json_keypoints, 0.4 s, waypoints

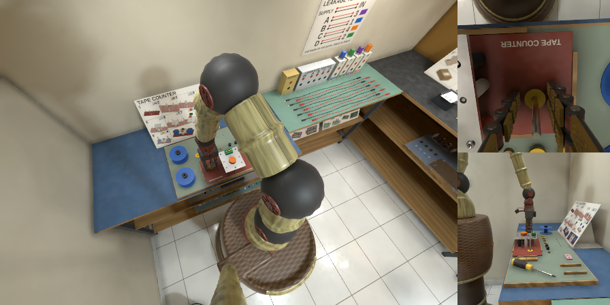R 440 56 849, 0 0 -100, 10 99 0, 39. Camera 35 161 1728, 43 -23 -87, -47 -88 0
{"arm": {"points": [440.6, 56.4, 969.0, 437.3, 27.0, 849.1, 443.1, 85.3, 848.9]}}

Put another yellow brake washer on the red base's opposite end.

{"arm": {"points": [442.3, 57.3, 976.6, 438.9, 27.9, 856.7, 444.7, 86.2, 856.6]}}
